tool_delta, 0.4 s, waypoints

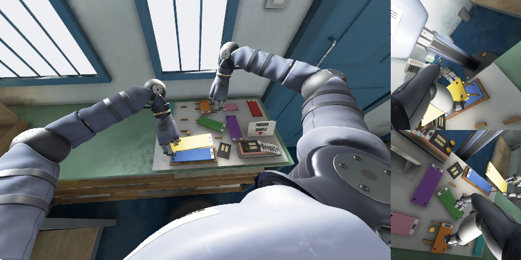R 115 455 500, -7 91 40, -15 39 -91, 73, tips 15 2 125, 24 91 126, 6 91 126, -10 40 66, -21 39 60. L -96 473 256, 21 98 3, -11 0 99, 52, tips 15 -12 124, 23 -79 125, 6 -79 125, -10 -42 56, -22 -41 51. Base. Head -23 55. Camera 598, 0 82 58, 100 0 0

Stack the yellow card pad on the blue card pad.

R500500500500500500499t500500500i500500500m500500500r500500499l500500499 L504495510501500504485t503463490i498519496m500520494r500500500l501500500 B500500500
